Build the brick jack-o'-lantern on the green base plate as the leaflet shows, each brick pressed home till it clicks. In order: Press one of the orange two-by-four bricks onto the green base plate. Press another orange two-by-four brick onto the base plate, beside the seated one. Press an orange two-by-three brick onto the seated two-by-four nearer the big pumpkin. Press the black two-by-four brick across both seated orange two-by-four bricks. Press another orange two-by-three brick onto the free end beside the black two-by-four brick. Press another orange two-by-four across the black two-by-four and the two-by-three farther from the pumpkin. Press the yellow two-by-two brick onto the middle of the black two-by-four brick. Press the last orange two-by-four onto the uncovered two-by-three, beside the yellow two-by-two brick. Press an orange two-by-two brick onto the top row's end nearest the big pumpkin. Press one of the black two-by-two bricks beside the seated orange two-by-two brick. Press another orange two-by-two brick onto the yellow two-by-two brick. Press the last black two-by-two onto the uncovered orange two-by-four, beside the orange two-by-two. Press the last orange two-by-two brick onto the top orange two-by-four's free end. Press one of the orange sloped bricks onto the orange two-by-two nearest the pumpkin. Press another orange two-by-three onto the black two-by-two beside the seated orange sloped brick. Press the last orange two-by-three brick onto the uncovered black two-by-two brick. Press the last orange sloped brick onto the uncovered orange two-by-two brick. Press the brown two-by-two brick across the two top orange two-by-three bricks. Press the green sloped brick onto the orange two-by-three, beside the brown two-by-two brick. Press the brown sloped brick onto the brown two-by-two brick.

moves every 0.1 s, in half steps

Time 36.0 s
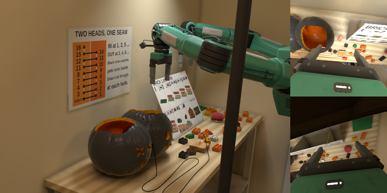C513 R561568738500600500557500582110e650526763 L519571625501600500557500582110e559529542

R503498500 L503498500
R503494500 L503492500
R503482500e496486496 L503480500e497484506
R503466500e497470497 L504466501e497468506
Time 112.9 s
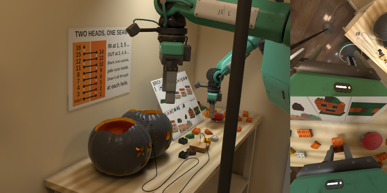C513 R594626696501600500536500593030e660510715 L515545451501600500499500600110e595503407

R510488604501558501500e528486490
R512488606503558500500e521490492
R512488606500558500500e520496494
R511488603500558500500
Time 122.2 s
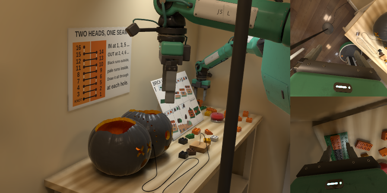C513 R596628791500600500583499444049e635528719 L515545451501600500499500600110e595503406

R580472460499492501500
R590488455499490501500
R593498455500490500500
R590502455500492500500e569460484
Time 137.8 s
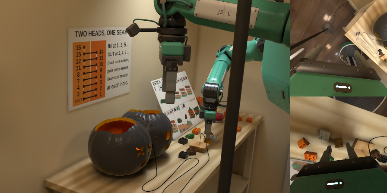C513 R579634633500600500491500400049e613547714 L515545451501600500499500600110e595503406

R506526500
R503528500
R501522501
R501514501
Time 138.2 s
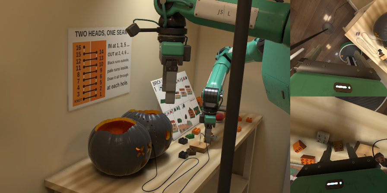C513 R579639633500600500491500400049e612550713 L515545451501600500499500600110e595503406

R501506501
hold
R503498500500500500460
R501498499500500500460
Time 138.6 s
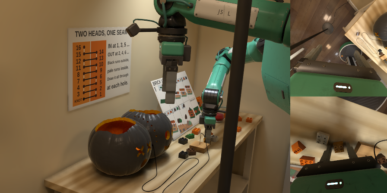C513 R579640633500600500491500400044e612550713 L515545451501600500499500600110e595503406

R500500500500500500460
R501500501500500500490
R501500501500500500490
R503500500500500500490
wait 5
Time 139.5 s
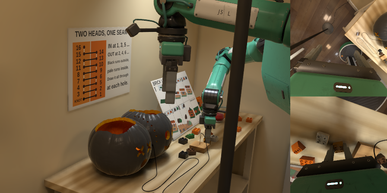C513 R579640633500600500491500400030e612550713 L515545451501600500499500600110e595503406

R501492501
R501482501
R503470506
R509460514500502500500
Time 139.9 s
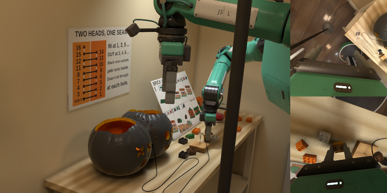C513 R580636634501600500491500400030e613549713 L515545451501600500499500600110e595503406

R524454539500514500500
R538456565500528500500
R547466582499534501500
R551478590500534500500
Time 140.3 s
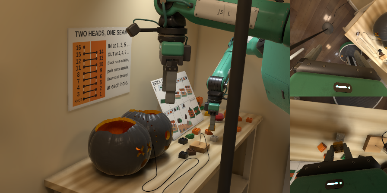C513 R588627649500600500471500404030e629533719 L515545451501600500499500600110e595503406

R553486593500536500500
R552490591501536501500e592414495
R552492591501536501500
R552492591500536500500
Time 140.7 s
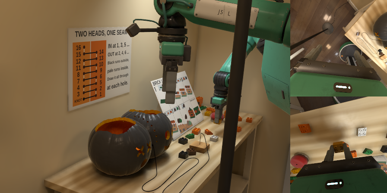C513 R599625669499600500446500416030e650513718 L515545451501600500499500600110e595503406

R555492594501536499500
R553492593501536499500
R548492593501536501500
R542492596501536501500
